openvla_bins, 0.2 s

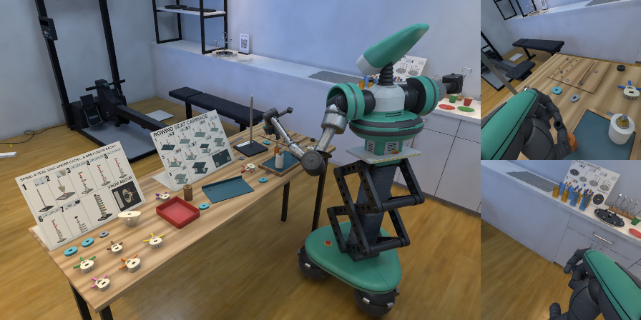R 849 -352 2201, -30 72 63, 54 -42 73, 34, tips 16 13 110, 15 80 110, 6 44 74, -10 40 66, -21 39 60. L 201 -121 1829, 33 78 53, 22 48 -85, 4, tips 18 -33 107, 18 -58 109, 6 -45 63, -10 -42 56, -22 -41 51. Base. Camera 940, 1 -87 -49

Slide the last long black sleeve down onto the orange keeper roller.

128 128 128 128 128 128 90 128 128 128 128 128 128 128 128 128 128 128 128 128 128 128 128 131 130 128 128 128 0 128 128 128 128 128 128 128 128 128 128 128 128 128 128 128 128 128 128
